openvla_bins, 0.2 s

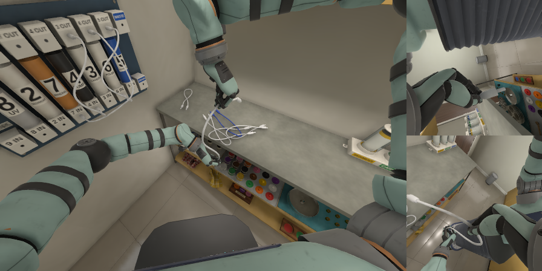R 41 -84 368, -17 44 88, 70 68 -20, 0, tips 11 38 105, 14 44 106, 5 38 53. L 62 113 603, 73 25 63, -34 -68 65, 0, tips 10 -32 104, 18 -41 105, 3 -42 104. Base. Head -8 48. Camera 1491, 0 -65 -76

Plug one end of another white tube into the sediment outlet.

128 128 128 128 128 128 0 128 128 128 128 128 128 128 128 128 128 128 128 128 128 128 0 128 127 128 128 128 128 128 128 128 128 128 128 128 128
